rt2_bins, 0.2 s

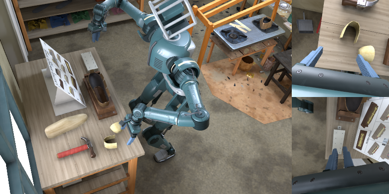R 393 -308 254, 20 0 -98, 92 35 18, 16. L 430 333 94, 34 -2 -94, -5 -100 0, 95. Base. Camera 763 1140 1476, -30 -57 -77, -91 40 7

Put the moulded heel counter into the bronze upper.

0 128 128 128 128 128 128 218 129 127 128 128 128 128 35 128 128 128
